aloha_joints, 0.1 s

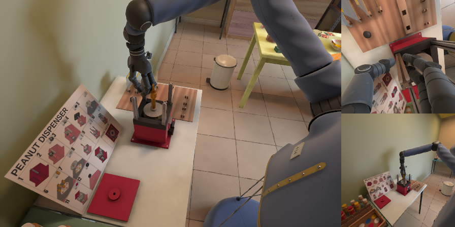R joints 127 21 -122 92 -73 38 -17, 801 -99 204, -8 1 -100, -99 13 8, 12, tips 0 -19 176, 15 20 179, -15 12 177. Torso joints 498. Base. Camera 402 451 788, 28 -61 -74, -89 -46 5
[2.209, 0.363, -2.133, 1.599, -1.277, 0.656, -0.298, 0.08, 0.000, -0.019, 0.176, 0.015, 0.020, 0.179, -0.015, 0.012, 0.177, 0.498, 0.000, 0.000, 0.000]

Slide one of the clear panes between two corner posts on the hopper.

[2.283, 0.335, -2.184, 1.578, -1.259, 0.738, -0.305, 0.13, 0.000, -0.021, 0.176, 0.015, 0.021, 0.179, -0.015, 0.019, 0.178, 0.498, 0.000, 0.000, 0.000]
